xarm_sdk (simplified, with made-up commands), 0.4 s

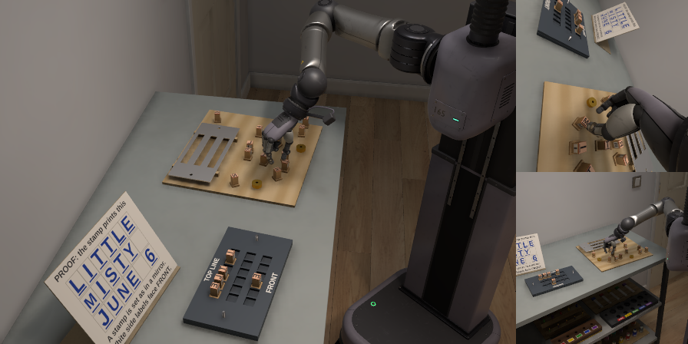R 404 -266 74, 0 0 -100, 98 -21 0, 11, tips 13 23 104, 13 56 106, 5 36 62, -8 34 55. Base. Camera 1208 611 935, -51 -61 -61, -76 65 0
arm.set_servo_cartesian([403.8, -266.5, 73.9, -179.8, 0.1, 78.1])
arm.set_gripper_position(117)
arm.move_thumb(12.8, 22.6, 104.5)
arm.move_index(13.0, 56.4, 105.8)
arm.move_middle(5.4, 36.2, 61.9)
arm.move_ring(-8.2, 34.0, 55.3)
base.move(0.0, 0.0, 0.0)

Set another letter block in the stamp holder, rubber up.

arm.set_servo_cartesian([402.1, -268.9, 73.8, -179.8, 0.1, 78.0])
arm.set_gripper_position(118)
arm.move_thumb(12.4, 22.2, 104.5)
arm.move_index(13.0, 56.2, 105.7)
arm.move_middle(5.4, 36.2, 61.5)
arm.move_ring(-8.2, 33.4, 54.8)
base.move(0.4, 0.4, 0.0)
